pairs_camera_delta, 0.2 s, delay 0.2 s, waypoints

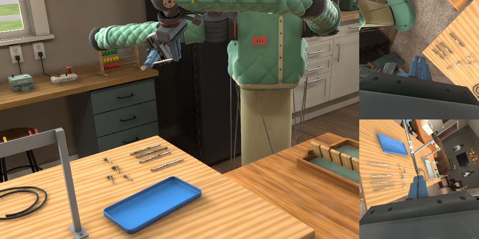R -104 -191 1374, -32 66 -68, -50 -73 -47, 2. L -10 -203 1278, 14 72 68, -48 65 -59, 5. Camera 1402, -6 -93 -36

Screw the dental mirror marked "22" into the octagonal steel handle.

R: position x=-1 y=-2 z=-1 rotation rx=+13.3 ry=-1.0 rz=-12.0 grip=-2 | L: position x=+2 y=-3 z=+1 rotation rx=-9.5 ry=+0.8 rz=+9.1 grip=-5
